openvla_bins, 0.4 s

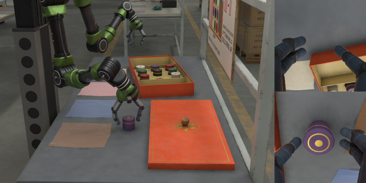R -38 114 1549, 2 94 34, -98 9 -20, 69, tips 0 -43 146, 12 43 147, -12 43 146. L -7 -328 2479, 2 94 35, 98 6 -21, 50, tips 0 34 145, 12 -33 147, -12 -33 147. Base. Camera 1480, -2 -94 -34

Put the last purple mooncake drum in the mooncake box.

130 127 127 128 128 128 132 128 127 128 128 127 128 128 128 129 128 128 128 128 128 128 101 128 128 128 128 128 128 128 128 128 128 128 128
